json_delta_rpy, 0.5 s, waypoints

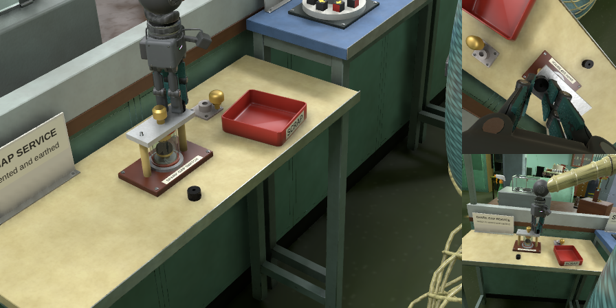R 719 57 133, 1 0 -100, -20 98 0, 24. Base. Camera 11 1174 918, 38 -72 -58, -90 -43 -6

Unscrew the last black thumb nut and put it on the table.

{"arm": {"position": {"x": 0.6, "y": -0.7, "z": 0.8}, "rotation": {"roll": 0.0, "pitch": 0.0, "yaw": -0.2}, "grip": 0.00}, "base": {"forward": 0.2, "left": 0.0, "turn_left": 0.0}}
